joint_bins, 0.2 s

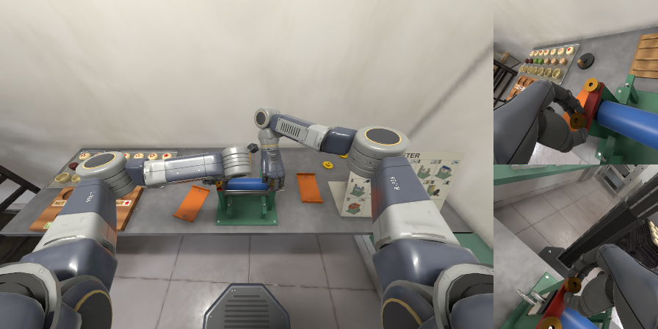R joints 10 87 -98 52 113 -113 -145, 473 -102 1022, 0 0 -100, -99 -17 1, 22, tips 15 28 124, 24 65 126, 6 65 126, -10 40 66, -21 39 60. L joints 19 77 -91 99 46 -114 123, 470 102 1023, 0 0 -100, -65 -76 0, 22, tips 15 -28 124, 24 -64 126, 7 -66 126, -10 -40 66, -21 -39 59. Torso joints 669. Base. Head 0 48. Camera 114 0 1528, 67 0 -75, 0 -100 0

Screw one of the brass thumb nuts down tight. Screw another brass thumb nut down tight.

134 127 131 131 132 134 141 17 128 127 127 127 129 128 128 129 127 128 128 128 128 128 128 133 137 119 135 132 142 121 16 128 130 127 128 127 128 128 126 128 128 128 128 128 128 128 129 128 128 128 128 128
